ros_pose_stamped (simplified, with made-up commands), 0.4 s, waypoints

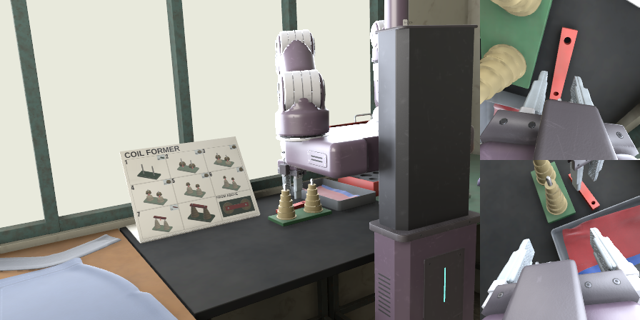R 339 -165 148, 6 68 -73, 99 -11 -2, 93. L 437 3 56, -1 1 -100, 97 26 0, 40. Base. Camera -832 747 460, 90 -39 -18, -41 -91 -7
right_pose: {position: {x: 0.3385, y: -0.1651, z: 0.1484}, orientation: {x: -0.697, y: -0.617, z: -0.266, w: 0.250}}
right_gripper: {position: 0.0925}
left_pose: {position: {x: 0.4374, y: 0.0028, z: 0.0556}, orientation: {x: -0.608, y: -0.794, z: -0.001, w: 0.005}}
left_gripper: {position: 0.0400}
base: {forward: 0.0000, left: 0.0000, turn_left: 0.000}

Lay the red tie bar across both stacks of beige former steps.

right_pose: {position: {x: 0.3384, y: -0.1651, z: 0.1484}, orientation: {x: -0.697, y: -0.617, z: -0.266, w: 0.250}}
left_pose: {position: {x: 0.4371, y: 0.0029, z: 0.0176}, orientation: {x: -0.610, y: -0.793, z: 0.000, w: -0.002}}
